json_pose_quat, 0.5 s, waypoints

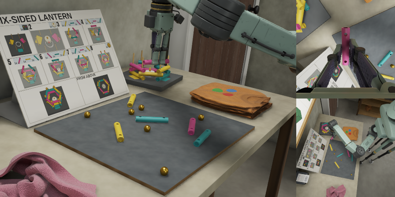R 689 -27 141, 0 0 -100, -77 64 0, 16. Base. Camera 312 1091 415, 31 -89 -33, -93 -36 8
{"arm": {"position": [0.689, -0.027, 0.141], "rotation": [0.002, 0.424, -0.906, -0.001], "gripper": 0.016}, "base": [0.000, 0.000, 0.000]}

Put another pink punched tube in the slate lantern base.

{"arm": {"position": [0.752, -0.166, 0.135], "rotation": [-0.001, 0.210, -0.978, 0.000], "gripper": 0.012}}
